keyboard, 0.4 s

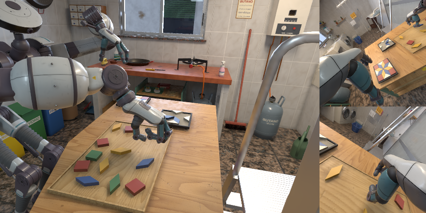R -16 389 604, 5 100 -1, 96 -5 -26, 20, tips 24 30 134, 25 86 136, 9 54 93. L -257 200 1145, 0 100 0, -97 0 22, 119, tips 22 14 152, 30 -130 154, 6 -130 154. Camera 445, 1 38 92, 100 -4 0

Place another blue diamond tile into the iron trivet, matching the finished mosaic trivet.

R> a10 f9 s45 e13
